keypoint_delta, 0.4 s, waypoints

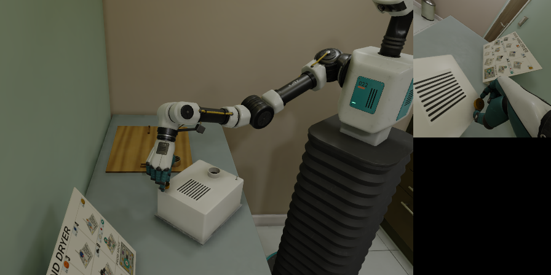R -83 625 817, 0 100 0, -18 0 -98, 19, tips 15 23 124, 15 71 125, 7 44 74, -10 40 66, -22 39 60. Base. Camera 761, 4 48 88, 100 -8 0

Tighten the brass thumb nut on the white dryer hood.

R500499501498501502505500492t500499500i500501500m500500501r500500500l500500500 B500500500
